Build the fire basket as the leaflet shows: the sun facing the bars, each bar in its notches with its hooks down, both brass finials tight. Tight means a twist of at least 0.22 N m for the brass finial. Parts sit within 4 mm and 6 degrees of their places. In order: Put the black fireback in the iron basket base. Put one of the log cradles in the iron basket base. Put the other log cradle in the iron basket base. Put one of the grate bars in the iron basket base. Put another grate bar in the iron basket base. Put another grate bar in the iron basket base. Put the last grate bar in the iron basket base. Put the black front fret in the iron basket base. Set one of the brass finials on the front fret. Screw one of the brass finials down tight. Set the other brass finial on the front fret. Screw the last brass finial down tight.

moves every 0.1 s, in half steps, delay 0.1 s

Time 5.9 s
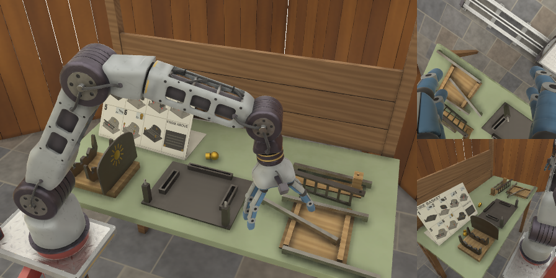C536 R534684430515598489403513479126t518426647i518574647m482574647r482426647e434603456

hold
R500496500
R498484498e499484496
R499468496e498468489
R499454496e496458487
R500448500e494458487
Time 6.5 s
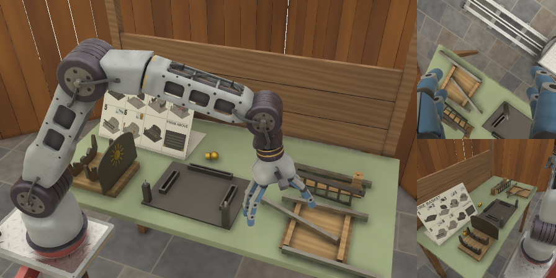C536 R534680429515598489403513479126t518426647i518574647m482574647r482426647e434600455

R498446498e494458487
R498454498e497460485
R500462498e497462485
R500462500e499462486
R500460500e497462485
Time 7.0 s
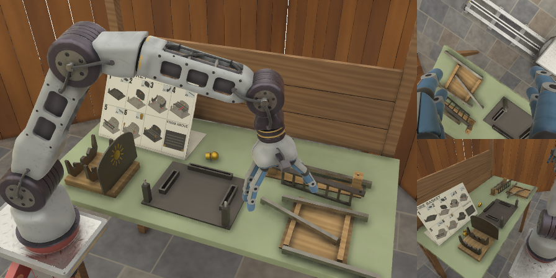C536 R534667428515598489403513479126t518426647i518574647m482574647r482426647e433589452

R500460502e497462485
R502460502e499462484
R501466504e499462484
R501480504e501470486
R503494507
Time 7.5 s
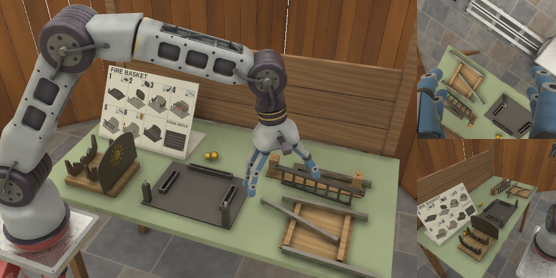C536 R534656429515598489403513479126t518426647i518574647m482574647r482426647e432579448

hold
hold
hold
hold
B500497500
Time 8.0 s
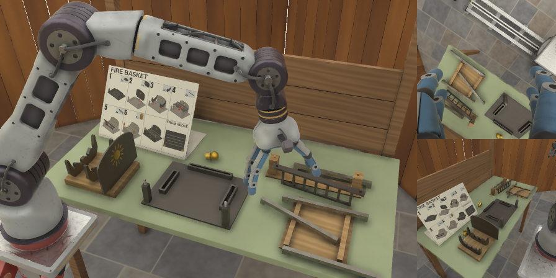C536 R534656430515598489403513479126t518426647i518574647m482574647r482426647e432577447

B500488500
B500475500
B500461499
B500449499
B500442500
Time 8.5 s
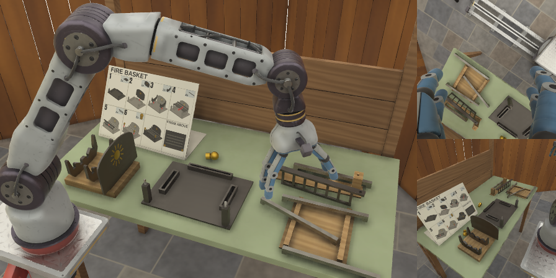C536 R545656425516598489403513479126t518426647i518574647m482574647r482426647e441577443

B500438500
B500438499
B500442499
B500449500
B500459500
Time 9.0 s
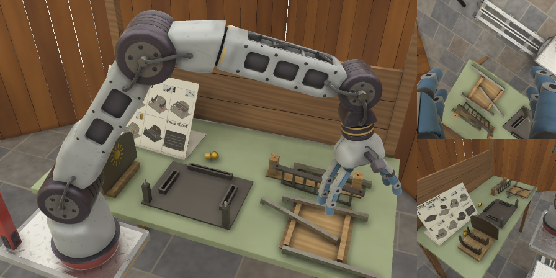C536 R575656412515598489403513480126t518426647i518574647m482574647r482426647e471577431

B500472500
B500487500
hold
hold
hold
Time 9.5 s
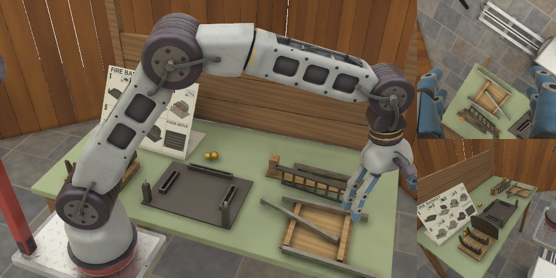C536 R584656408515598489403513479126t518426647i518574647m482574647r482426647e482577426

hold
hold
R491486506500498498500t500502500i500498500m500498500r500502500
R479474516501496496500t500506500i500494500m500494500r500506500
R455480535505492497500t500509500i500491500m500491500r500509500
R434500551508486501500t500510500i500490500m500490500r500510500
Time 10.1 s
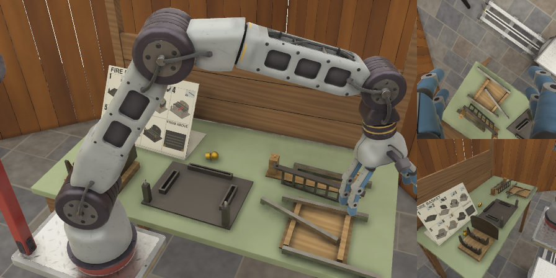C536 R581653411518598490404515477123t518430647i518570647m482570647r482430647e479575427

R413514564512480502500t500510500i500490500m500490500r500510500
R404524572516476499500t500507500i500489500m500489500r500511500
R399528575521474496500t500506500i500489500m500489500r500511500
R399530573522474492500t500505500i500489500m500489500r500511500
R401530574521476487500t500506500i500489500m500489500r500511500
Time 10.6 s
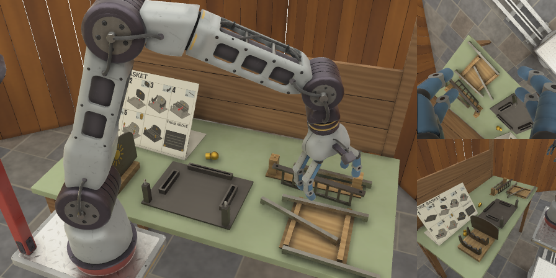C536 R557658429520598507410521461094t518443647i518553647m482553647r482447647e459566430

R399530573519476485500t500507500i500489500m500489500r500511500
R401530576517476483500t500508500i500489500m500489500r500511500
R403530578514476480500t500508500i500489500m500489500r500511500
R410534583510474479500t500509500i500488500m500488500r500512500
R420536591506472477500t500509500i500488500m500488500r500512500
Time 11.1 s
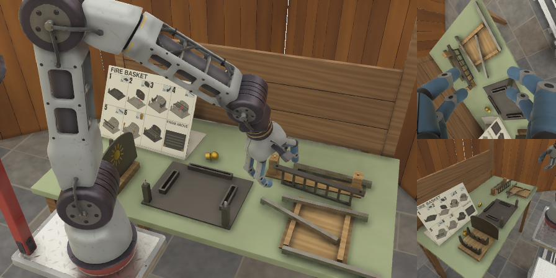C536 R532666450532591526426541447067t518454647i518538647m482538647r482462647e433561432

R441536603504468478500t500509500i500488500m500488500r500512500
R457534612500464478500t500509500i500488500m500488500r500512500
R468532618498462479500t500510500i500494500m500494500r500506500
R468528620495462483500t500511500i500495500m500495500r500506500
R462526619493462484500t500511500
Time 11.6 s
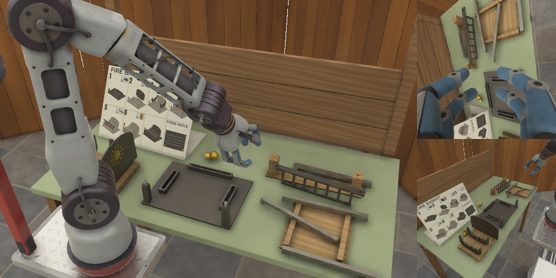C536 R518675479539584537455553428038t518469647i518523647m482523647r482477647e426560432

R452524619491462484500t500504499i500494498m500494498r500506498
R441520615491462484500t500513496i500480493m500480493r500519493
R433518612491462484500t500503500i500499500m500499500r500499500
R426514606491462484500t500505499i500496499m500496499r500504499
R420514603491462484500t500498502i500510503m500510503r500490503
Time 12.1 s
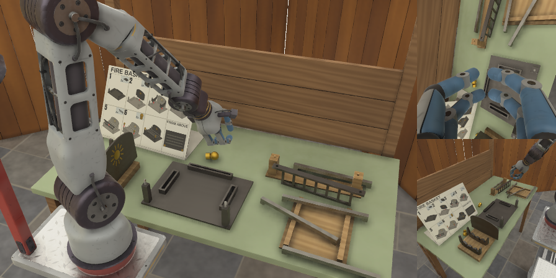C536 R503682509538582542490549413014t518482645i518512644m482512644r482488644e432561438

R411514598493462484500
R404514594493462484500
R396512591495462483500
R391514584495462483500
R384516577497462481500
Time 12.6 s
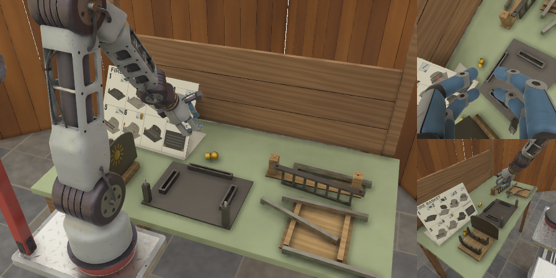C536 R479687532536580548527541413023t518480647i518519646m482519646r482480646e433562448

R382516570497462481500
R377518561498462479500
R375520552498462477500
R372522544500460476500
R372524536500460476500
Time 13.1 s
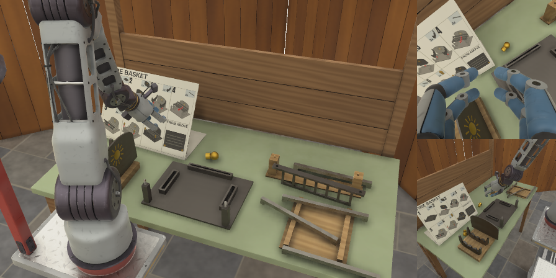C536 R447692548534575557562528427023t518480647i518520646m482520646r482480646e426564461

R371528529503462474500
R370532523503462470500
R373538516505464470500
R385544506503466474500
R431546479495476481500
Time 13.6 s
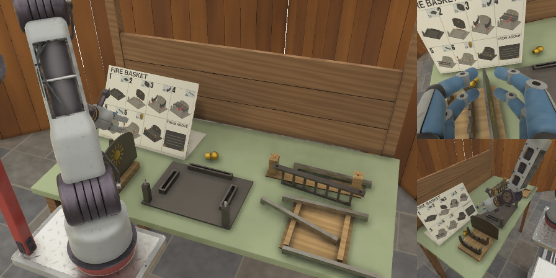C536 R413700554531565570588509453023t518480647i518520646m482520646r482480646e409571476

R478544451490486486500
R507534448489494492500
R513522464491498496500
R509510481
R503504492498500500500
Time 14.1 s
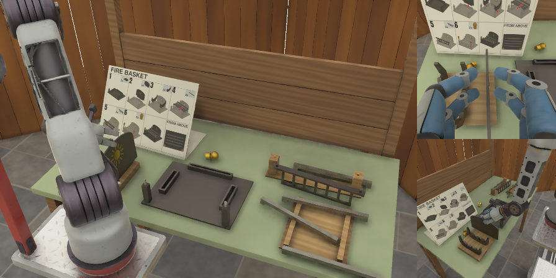C536 R409709545531567568592497461023t518480647i518520646m482520646r482480646e400576481

hold
hold
R501518504
R504538509
R508556514
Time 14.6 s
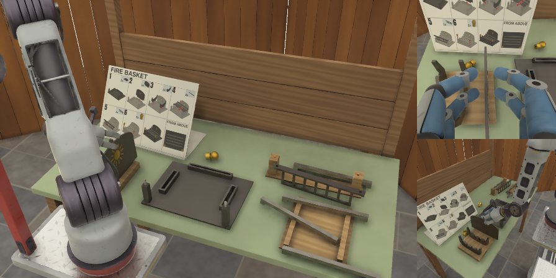C536 R409711545531567568592497461023t518480647i518520646m482520646r482480646e399577483

R508560514
R506554511
R505538507
R501520504
R500508502
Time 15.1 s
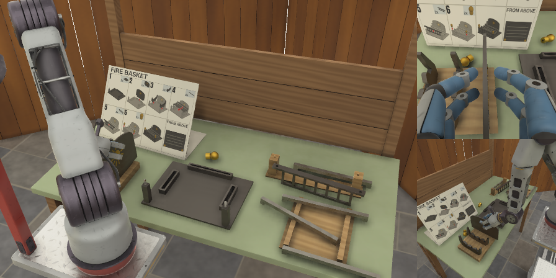C536 R411725548531567568592497461023t518480647i518520646m482520646r482480646e395588497

hold
hold
Rt500502500i500499500m500499500r500501500
Rt500505500i500496500m500496500r500504500
Rt500505500
Rt500505500i500496500m500496500r500504500
